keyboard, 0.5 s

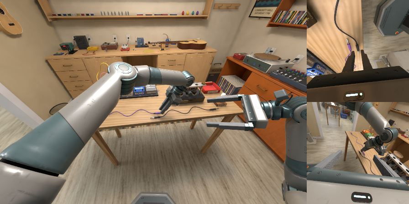R 254 340 317, -83 42 36, 34 -13 93, 128. L 55 504 478, -47 88 -6, 14 0 -99, 24. Camera 579, 0 67 75, 100 0 0

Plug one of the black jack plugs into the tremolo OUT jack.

L> a1 f3 s1
